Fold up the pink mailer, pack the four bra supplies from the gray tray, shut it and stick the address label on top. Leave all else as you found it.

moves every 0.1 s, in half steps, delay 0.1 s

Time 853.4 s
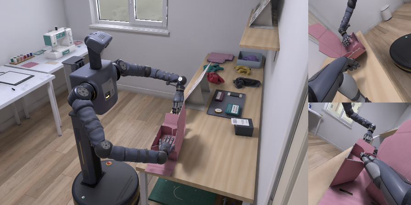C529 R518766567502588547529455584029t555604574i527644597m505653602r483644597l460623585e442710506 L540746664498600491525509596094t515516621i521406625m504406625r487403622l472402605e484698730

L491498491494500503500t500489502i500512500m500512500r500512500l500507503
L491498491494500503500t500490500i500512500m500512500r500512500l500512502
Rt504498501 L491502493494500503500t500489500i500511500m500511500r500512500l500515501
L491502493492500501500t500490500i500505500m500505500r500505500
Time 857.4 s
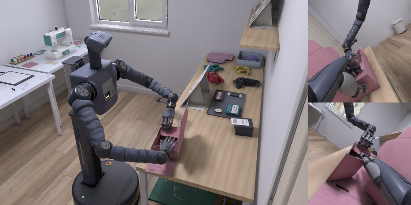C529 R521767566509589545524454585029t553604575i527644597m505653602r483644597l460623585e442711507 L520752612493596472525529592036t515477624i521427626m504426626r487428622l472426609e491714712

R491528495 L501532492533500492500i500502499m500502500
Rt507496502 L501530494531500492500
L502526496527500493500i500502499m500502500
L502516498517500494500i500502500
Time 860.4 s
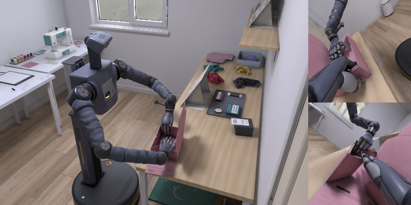C529 R521767565510588546524453585028t548606574i527644597m505653602r483644597l460623585e442711506 L520759614500600500525500597003t517457622i522439625m504439624r488438621l472439609e496712708

R494522499 L504500504500500502500t499479490i498516494m500511495r500503499l501502500
R483492488503498510500t502499502 L506498503503502512500t497487495i498512496m500509496
R471452473504498518500t503498502 L506494503507502523500t496492497i498509497m501508496r500502500e520492480
R470430449497500512500t501500501 L506494499507504529500t496495498i499506498m501506497r500501500l501501500
R471436425486502504500t503500499e466442446 L502494498506504532500t497495498i500505499m501504498
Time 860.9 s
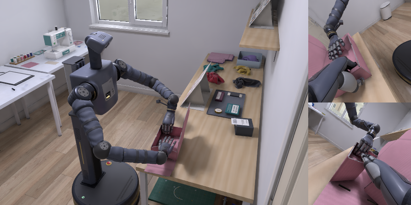C529 R517760561503589546527455585029t550604576i527644597m505653602r483644597l460623585e438706500 L521759615489599503527500596004t516460623i521440625m504440624r488440620l473441609e499711704

R474454410477502495500t504500499e462442450 L502494496506504532500t498496499i500504499m500503499r500499501l499500500
R477464404475500489500t504500498e457448457 L504496496508506531500
R479468402473500489500 L504498496508506531500
R481470404473502489500t501500499 L504496498506504532500m500502500r500501500l500501500
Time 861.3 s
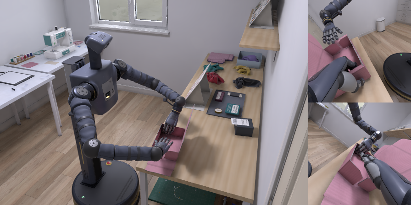C529 R512752544507594532526467591029t554604575i527644597m505653602r483644597l460623585e431696492 L520757614468594508530502595006t515462623i521440625m504441623r488439621l473441609e502711697

R481470404471502489500 L504496498506504532500t500495498m500501500
R479468404469500491500 L504498498507506529500
R477468406464498500500e474454481 L500510500504504520500
R477470406458500507500e486452485 L500522500i500503499
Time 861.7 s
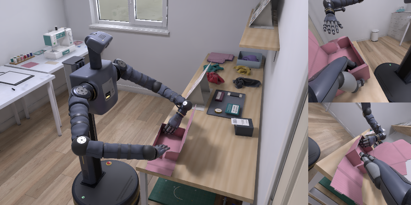C529 R507744518515599507525490596029t555604574i527644597m505653602r483644597l460623585e420685485 L521756614446583514533505594006t515462623i521440625m504442624r488440621l473442609e505712686

R477474408457500511500e487458489 L500534502502500502500t500495499m500501500
R477484408457500511500 L500544504
R481502404459500513500 L502542504t501494498
R483518405463500512500
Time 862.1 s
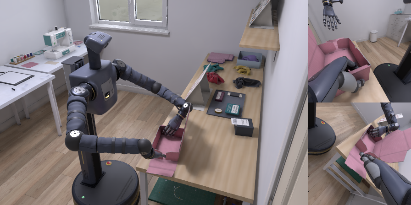C529 R501739496508596474524523594029t555604574i527644597m505653602r483644597l460623585e418678483 L520759613448585513534506594006t515463624i521440625m504442624r488440621l473442609e505713686

R491520437475500507500 Lm500500501
R499510476490500503500 L501530506
hold
hold
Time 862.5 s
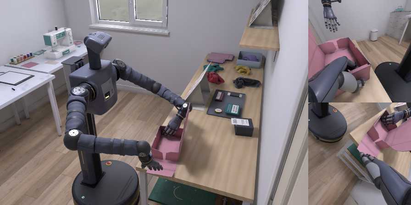C529 R498741485504592460523538590029t555604574i527644597m505653602r483644597l460623585e417677483 L520760613450586513534506594006t517462623i521441625m504442625r488440621l473442609e504713686

hold
hold
R508504499
R510504501
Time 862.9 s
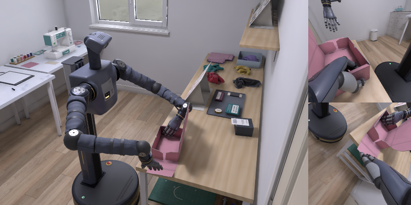C529 R498741485504592461523538590029t555604574i527644597m505653602r483644597l460623585e417677483 L520760613450586513534506594006t517462623i521440625m504442625r488440621l473442609e504713686

R510504501
R508504499
hold
hold
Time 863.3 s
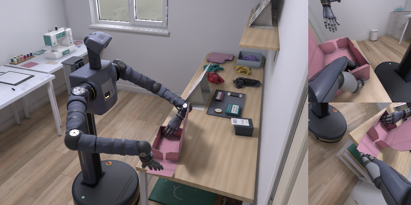C529 R498741485504592461523537590029t555604574i526644597m505653602r483644597l460623585e418678483 L520760613450586513534506594006t517462623i521440625m504442625r488440621l473442609e505713686

L501530506t499496499i500502500
L501534506t500499500i500501500
L501538506t500501500i500499500m500499500r500499500l500499500
L499540506t500502500i500498500m500497500r500497500l500497500
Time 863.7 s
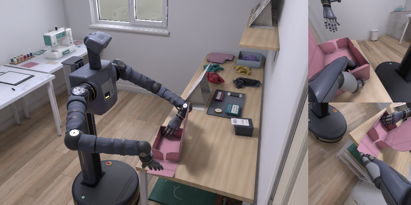C529 R498741485504592461523537590029t555604574i527644597m505653602r483644597l460623585e418677483 L521760613451586512534506594007t518463624i521440625m504442625r488440621l473441609e504713686

Lt500503500i500496500m500496500r500496500l500496500
Lt499505500i500495500m500494500r500495500l500494500
Lt499515500i500487500m500487500r500489500l499485500
Lt498522501i500479501m500482501r500482500l499481501
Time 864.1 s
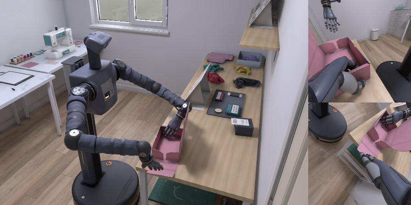C529 R498741485504592461523537590029t555604574i527644597m505653602r483644597l460623585e418678483 L521761613452587511534506594021t517470624i521433625m504434625r488433621l474433609e504713686

Lt499527501i500474501m500478501r500476500l499477499
Lt499528500i500476500m500475500r500480501l499478496
Li500484499m500480499r500483500l499485496
Lm500488499r500489500
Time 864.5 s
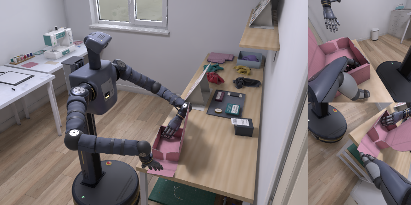C529 R498741485504592461523537590029t555604574i527644597m505653602r483644597l460623585e418678483 L521761613452587511534506594077t515499625i521405626m504408626r487409622l473407608e504713686

Ll500497499
L497532510l499497499
R510504499 L497518510
R512504499 L497504508
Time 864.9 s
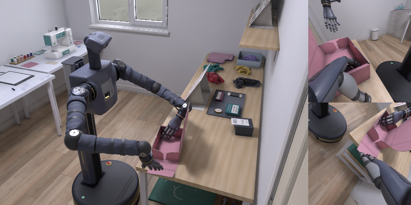C529 R498741485504592461523537590029t555604574i527644597m505653602r483644597l460623585e418678483 L521760613452587512534506594089t515505624i521401625m504401625r487401622l472401605e504713687

R512502499500498500500 L499490506
R508500499 L499476506503498510500
R506500501 L500464502499494488500e500480532
R504500502 L500456500494490468500
